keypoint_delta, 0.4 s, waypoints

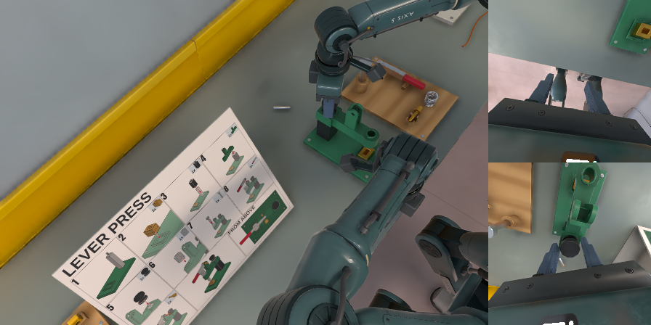R 99 719 540, 2 100 0, -26 0 -96, 42. L 173 732 283, 1 100 -1, 67 0 74, 60. Base. Camera 852, -11 87 49, 99 13 0

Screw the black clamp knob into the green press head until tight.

R500500500488501459510501541 L500500500500500500500500500 B500500500
